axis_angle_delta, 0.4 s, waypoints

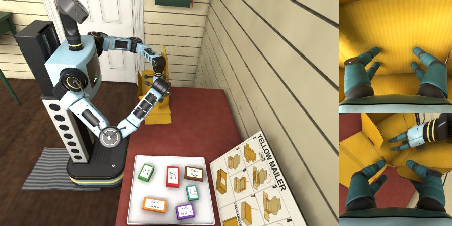R 479 -55 930, 6 71 -70, 39 63 67, 41, tips 18 -28 131, 19 29 131, -19 39 130, -19 -28 131. L 459 122 796, 0 0 -100, 4 100 0, 67, tips 19 43 131, 19 -40 131, -19 -45 131, -19 44 131. Base. Camera 437 -902 1594, 8 71 -69, 100 -4 8

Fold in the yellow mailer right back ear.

right position: -2.7 -3.7 0.2; rotation: 0.54 0.60 -0.60 23.9; gripper: 6.3; thumb: 0.0 -1.1 0.0; index: 0.0 1.0 0.0; middle: 0.0 0.5 0.0; ring: 0.0 -1.2 0.0
left position: -0.1 -0.1 -0.8; rotation: 0.53 -0.01 0.85 0.8; gripper: 8.0; thumb: 0.0 0.1 0.0; index: 0.0 -1.1 0.1; middle: 0.0 -0.4 0.0; ring: 0.0 0.0 0.0
base: 0.0 0.0 -0.1
